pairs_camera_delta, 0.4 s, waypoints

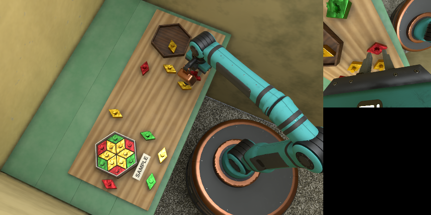R 155 -165 1477, -2 34 94, 73 65 -22, 30. Camera 1403, 2 -34 -94

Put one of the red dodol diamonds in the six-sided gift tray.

position x=-1 y=+8 z=+23 rotation rx=-0.1 ry=+0.6 rz=+1.4
